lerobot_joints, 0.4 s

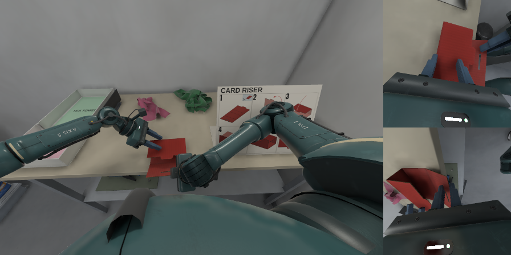R joints 67 33 -103 135 -151 85 28, 329 -55 32, 46 16 -88, -88 22 -42, 14. L joints 75 28 -92 83 -64 56 116, 470 -9 72, -17 -65 -74, -97 25 0, 46. Torso joints 399. Base. Head -20 46. Camera 104 -27 509, 66 -24 -71, -34 -94 0
{"right_j1.pos": 66.9, "right_j2.pos": 32.9, "right_j3.pos": -103.4, "right_j4.pos": 134.7, "right_j5.pos": -151.0, "right_j6.pos": 84.7, "right_j7.pos": 28.0, "right_grip.pos": 13, "left_j1.pos": 75.3, "left_j2.pos": 28.4, "left_j3.pos": -91.7, "left_j4.pos": 82.7, "left_j5.pos": -63.8, "left_j6.pos": 55.5, "left_j7.pos": 116.0, "left_grip.pos": 42, "t1.pos": 399.5, "forward.pos": 0.0, "left.pos": 0.0, "turn_left.pos": 0.0, "pan.pos": -20.0, "tilt.pos": 45.7}

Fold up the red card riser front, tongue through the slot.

{"right_j1.pos": 71.0, "right_j2.pos": 36.0, "right_j3.pos": -97.7, "right_j4.pos": 134.1, "right_j5.pos": -139.6, "right_j6.pos": 81.6, "right_j7.pos": 23.5, "right_grip.pos": 0, "left_j1.pos": 75.1, "left_j2.pos": 28.0, "left_j3.pos": -92.0, "left_j4.pos": 82.1, "left_j5.pos": -63.8, "left_j6.pos": 55.9, "left_j7.pos": 115.9, "left_grip.pos": 42, "t1.pos": 399.1, "forward.pos": -0.1, "left.pos": 0.0, "turn_left.pos": 0.0, "pan.pos": -19.9, "tilt.pos": 45.7}
